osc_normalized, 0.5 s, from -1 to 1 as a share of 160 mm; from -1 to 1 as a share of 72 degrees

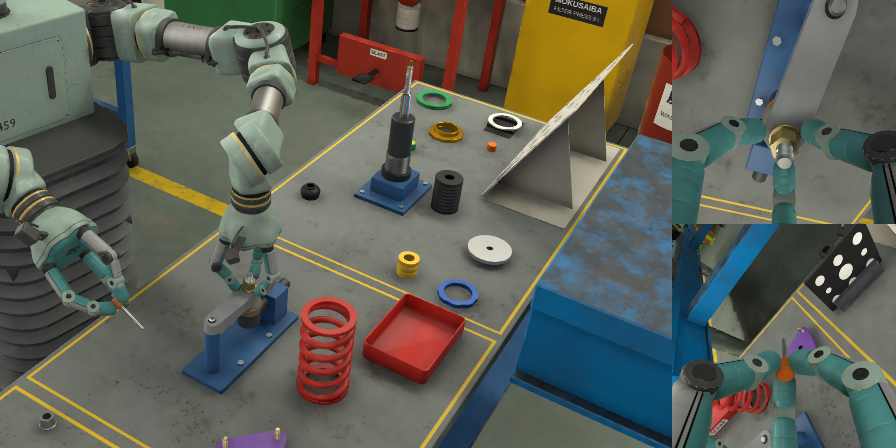R 592 -180 243, 90 8 -44, -40 -26 -88, 8, tips 0 -11 146, 11 7 146, -11 7 146. L 586 74 129, 0 0 -100, -52 -85 0, 30, tips 0 23 146, 20 -12 147, -20 -11 146. Base. Camera 1343 -671 995, -51 64 -57, 75 66 7

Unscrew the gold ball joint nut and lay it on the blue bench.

[0.000, 0.000, 0.000, 0.000, 0.000, 0.000, 1.00, 0.000, 0.000, 0.000, 0.000, 0.000, 0.000, 0.000, 0.000, 0.000, -0.001, -0.001, -0.003, 0.005, -0.003, -0.051, 0.60, 0.000, -0.013, 0.000, -0.012, 0.009, 0.000, 0.013, 0.006, 0.000, 0.000, 0.000, 0.000]
